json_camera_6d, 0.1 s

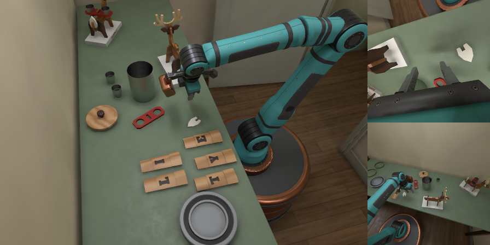R 18 -130 1110, -7 35 93, 28 90 -32, 56. Camera 894, 0 -62 -78
{"arm": {"position": [0.018, -0.130, 1.110], "rotation": [0.956, -0.244, 0.161, 0.285, 0.904, -0.318], "gripper": 0.056}}

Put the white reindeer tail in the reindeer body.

{"arm": {"position": [0.030, -0.085, 1.096], "rotation": [0.851, -0.494, 0.180, 0.522, 0.755, -0.398], "gripper": 0.056}}
